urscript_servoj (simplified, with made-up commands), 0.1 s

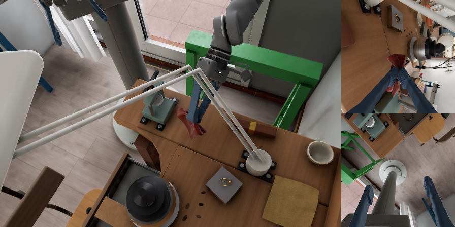R joints 111 33 -74 124 -104 127 -140, 327 -94 241, 0 0 -100, 20 -98 0, 124. L joints 87 53 -98 108 -110 29 73, 628 107 73, 52 -64 -56, 9 -62 78, 2. Camera 952 -9 731, -48 8 -87, 36 93 -11
right: servoj([1.9334, 0.5843, -1.2899, 2.1727, -1.8217, 2.2117, -2.4354])
right: rq_move(0)
left: servoj([1.5248, 0.9309, -1.7155, 1.8788, -1.9212, 0.5086, 1.2760])
left: rq_move(251)

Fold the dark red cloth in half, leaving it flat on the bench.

left: servoj([1.3753, 0.9470, -1.5959, 1.7928, -1.4054, 0.3978, 0.7516])
left: rq_move(255)
